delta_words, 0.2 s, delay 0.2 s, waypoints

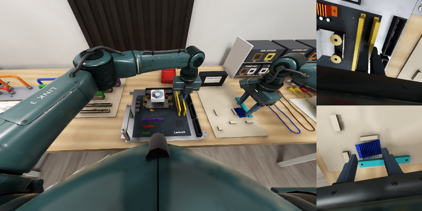R 399 379 307, 0 100 0, -15 0 99, 51. L 121 382 365, 0 100 1, 100 0 3, 6. Base. Head 0 50. Camera 426, 0 77 64, 100 0 0

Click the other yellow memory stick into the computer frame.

R down 10 tipaway 0 L up 1 tipaway 0 open 10 B500500500
